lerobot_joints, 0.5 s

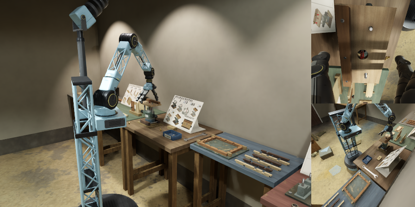R joints -37 31 6 101 -4 49 -149, 555 447 1088, 0 0 -100, -97 -25 0, 152, tips 0 -93 176, 30 124 157, 0 90 178, -30 124 157. Torso joints 590. Base. Camera -189 -1561 1564, 36 90 -23, 93 -38 -1
{"j1.pos": -37.2, "j2.pos": 30.9, "j3.pos": 6.4, "j4.pos": 100.6, "j5.pos": -4.3, "j6.pos": 48.8, "j7.pos": -149.1, "grip.pos": 100, "thumb_x.pos": 0.0, "thumb_y.pos": -92.6, "thumb_z.pos": 175.7, "index_x.pos": 30.3, "index_y.pos": 124.1, "index_z.pos": 157.1, "middle_x.pos": 0.0, "middle_y.pos": 90.4, "middle_z.pos": 178.4, "ring_x.pos": -30.3, "ring_y.pos": 124.3, "ring_z.pos": 157.1, "t1.pos": 590.3, "forward.pos": 0.0, "left.pos": 0.0, "turn_left.pos": 0.0}

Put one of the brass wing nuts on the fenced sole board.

{"j1.pos": -37.8, "j2.pos": 28.5, "j3.pos": 5.6, "j4.pos": 99.3, "j5.pos": -3.3, "j6.pos": 52.5, "j7.pos": -149.9, "grip.pos": 100, "thumb_x.pos": 0.0, "thumb_y.pos": -92.1, "thumb_z.pos": 175.9, "index_x.pos": 30.3, "index_y.pos": 124.5, "index_z.pos": 156.8, "middle_x.pos": 0.0, "middle_y.pos": 90.8, "middle_z.pos": 178.2, "ring_x.pos": -30.3, "ring_y.pos": 124.1, "ring_z.pos": 157.6, "t1.pos": 590.0, "forward.pos": -0.1, "left.pos": 0.0, "turn_left.pos": 0.0}
